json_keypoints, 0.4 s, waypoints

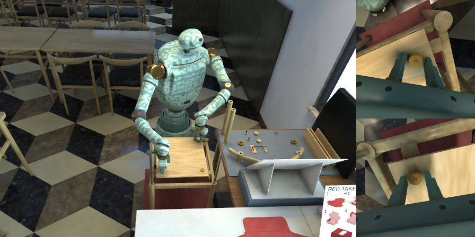R 531 -446 743, 0 -1 -100, -86 51 -1, 34. L 443 -104 743, 1 0 -100, 92 39 1, 35. Base. Camera 1354 -957 1976, -62 45 -65, 56 83 5
{"right": {"points": [530.4, -445.3, 863.4, 554.0, -459.9, 743.6, 507.6, -432.1, 743.2]}, "left": {"points": [442.2, -103.9, 863.4, 468.5, -93.5, 743.7, 418.1, -114.9, 743.2]}, "base": [0.0, 0.0, 0.000]}

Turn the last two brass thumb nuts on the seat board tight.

{"right": {"points": [530.6, -445.9, 863.8, 557.2, -453.3, 743.9, 504.9, -439.2, 743.7]}, "left": {"points": [442.1, -104.0, 863.3, 450.7, -78.0, 743.3, 435.1, -130.4, 743.3]}, "base": [0.1, 0.0, 0.000]}
